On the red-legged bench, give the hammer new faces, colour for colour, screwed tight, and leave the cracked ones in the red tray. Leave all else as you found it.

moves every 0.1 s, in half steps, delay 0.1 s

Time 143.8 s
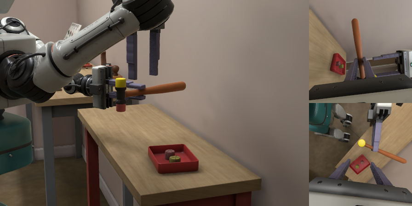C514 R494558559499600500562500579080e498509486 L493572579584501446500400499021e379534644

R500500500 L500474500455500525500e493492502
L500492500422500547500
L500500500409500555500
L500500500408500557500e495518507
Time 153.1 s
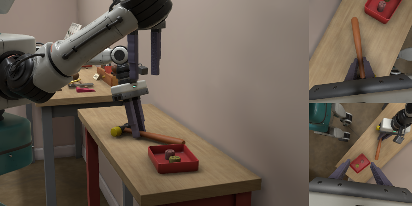C514 R495558559500600500562500579080e497508486 L490615606521596482439499421021e401554627

hold
L500500500
hold
hold
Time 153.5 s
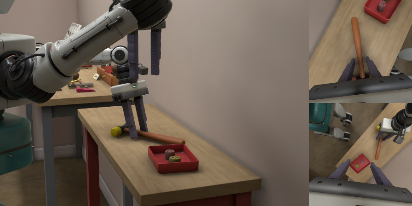C514 R495558559500600500562500579080e497508486 L489615606521596482439499421044e401554627

L500486500e497488501
L500464500500500500510e499472502
L497438501
L494420504500500500526
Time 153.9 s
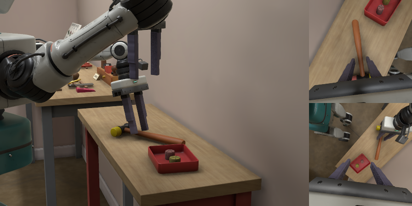C514 R495558559500600500562500579080e497508486 L489610606521596482439499421044e401551627

L494410506
L491410507500500500536
L491420507
L492436506
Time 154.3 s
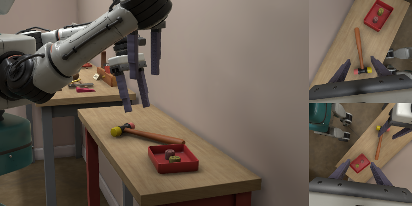C514 R495558559500600500562500579080e497508486 L488591608521596483439499421080e400542627

L494458504
hold
L500498500
hold
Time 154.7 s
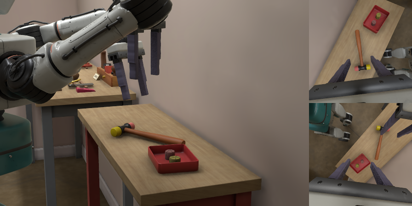C514 R495558559500600500562500579080e497508486 L487583608521596482439499421080e400537626

hold
hold
hold
hold
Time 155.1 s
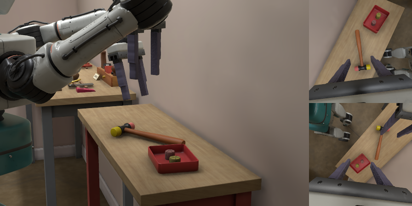C514 R495558559500600500562500579080e497508486 L487583608521596482439499421080e400538626

hold
hold
hold
hold
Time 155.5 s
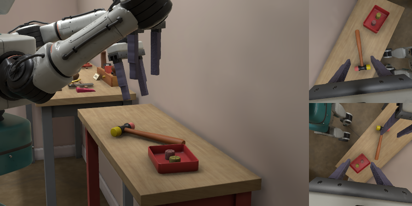C514 R495558559500600500562500579080e497508486 L487583608521596482439499421080e400538626

done
